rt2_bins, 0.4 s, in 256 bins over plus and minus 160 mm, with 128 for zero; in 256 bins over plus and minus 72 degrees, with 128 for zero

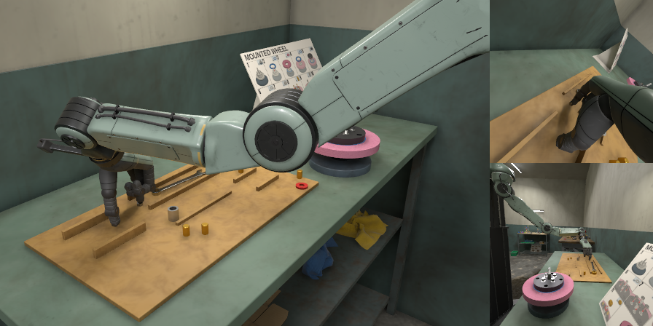R 685 309 34, 0 0 -100, 62 -79 0, 53, tips 19 7 148, 20 105 149, 8 53 90, -13 48 80. Base. Camera -116 556 493, 75 -52 -41, -57 -83 0

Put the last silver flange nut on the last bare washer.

0 130 123 140 128 128 128 181 130 139 115 130 116 113 128 128 128 128 128 128 128 128 128
